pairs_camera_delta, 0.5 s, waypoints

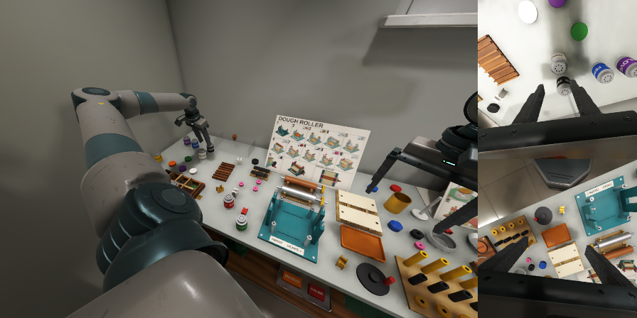R 408 117 399, 0 78 62, -58 -50 64, 128. L -196 -98 924, 16 63 76, -80 -37 47, 58. Base. Head 55 38. Camera 607, 0 -78 -62

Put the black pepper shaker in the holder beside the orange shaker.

R: position x=+0 y=+0 z=+0 rotation rx=+0.1 ry=+0.0 rz=+0.0 | L: position x=+16 y=-22 z=+44 rotation rx=+0.3 ry=-9.9 rz=-7.3 | base forward=+0 left=+0 turn_left=+0.0
